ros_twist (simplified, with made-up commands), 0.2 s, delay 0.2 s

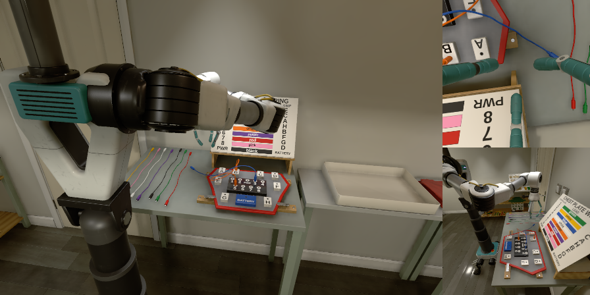R 612 -159 1033, 1 2 -100, 61 79 2, 50, tips 0 -32 199, 27 16 200, -27 16 199. Base. Camera -415 -365 1549, 88 12 -46, 14 -99 2

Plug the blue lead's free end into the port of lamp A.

twist: {linear: {x: 0.044, y: 0.133, z: -0.043}, angular: {x: 0.04, y: 0.02, z: -1.40}}
gripper: {position: 0.050}
thumb: {thumb_x: 0.000, thumb_y: 0.000, thumb_z: 0.000}
index: {index_x: 0.000, index_y: 0.000, index_z: 0.000}
middle: {middle_x: 0.000, middle_y: 0.000, middle_z: 0.000}
cmd_vel: {linear: {x: 0.000, y: 0.000}, angular: {z: 0.00}}
